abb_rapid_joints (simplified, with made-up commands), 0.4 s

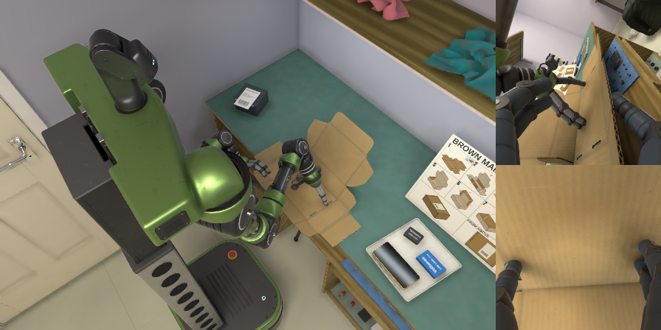R joints -31 12 80 -38 -105 -62, 502 -48 776, 14 2 -99, -1 100 2, 126, tips 0 -76 144, 12 75 146, -12 74 147. L joints 19 -17 93 48 -92 -90, 363 84 823, 28 -96 -2, -26 -5 -97, 65, tips 0 45 145, 12 -38 147, -12 -38 147. Torso joints 640. Base. Camera -48 -636 2121, 25 52 -82, 82 -57 -11
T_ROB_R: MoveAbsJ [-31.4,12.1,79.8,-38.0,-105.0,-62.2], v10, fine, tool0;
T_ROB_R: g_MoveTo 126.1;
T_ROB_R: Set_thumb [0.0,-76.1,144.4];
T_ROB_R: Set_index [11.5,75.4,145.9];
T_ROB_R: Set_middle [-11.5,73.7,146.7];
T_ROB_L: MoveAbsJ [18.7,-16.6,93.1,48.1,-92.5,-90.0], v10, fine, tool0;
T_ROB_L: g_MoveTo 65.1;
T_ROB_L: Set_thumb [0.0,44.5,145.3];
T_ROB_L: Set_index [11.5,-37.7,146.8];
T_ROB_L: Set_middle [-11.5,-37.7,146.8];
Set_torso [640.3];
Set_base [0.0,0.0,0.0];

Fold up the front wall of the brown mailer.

T_ROB_R: MoveAbsJ [-31.9,12.3,77.3,-38.3,-103.8,-60.4], v30, fine, tool0;
T_ROB_R: g_MoveTo 118.3;
T_ROB_R: Set_thumb [0.0,-69.1,147.0];
T_ROB_R: Set_index [11.5,67.2,148.5];
T_ROB_R: Set_middle [-11.5,73.6,146.8];
T_ROB_L: MoveAbsJ [6.9,-15.5,108.3,34.3,-94.2,-58.1], v200, fine, tool0;
T_ROB_L: g_MoveTo 47.7;
T_ROB_L: Set_thumb [0.0,35.0,145.3];
T_ROB_L: Set_index [11.5,-37.6,146.3];
T_ROB_L: Set_middle [-11.5,-37.6,146.3];
